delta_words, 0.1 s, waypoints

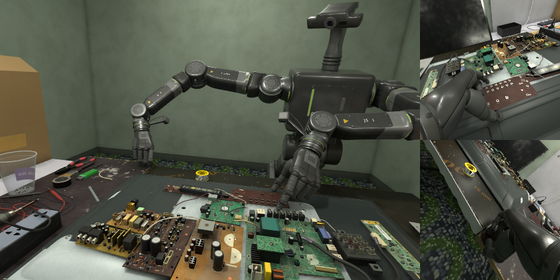R -225 329 806, 2 100 -7, 36 -7 -93, 12, tips 16 28 105, 18 66 108, 6 43 74, -10 41 66, -22 39 60. L 183 271 503, -47 88 5, 16 2 99, 56, tips 16 2 125, 15 -95 125, 6 -44 74, -10 -41 66, -22 -39 60. Camera 324, 1 25 97, 100 -4 0

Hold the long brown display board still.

R right 1 down 4 near 1 tipaway 0 close 6t501504501i500496500m500500500r500499500l500500500 L down 3 away 1 tipaway 0 close 15t499489500i500512500m500500501r500501500l500500500
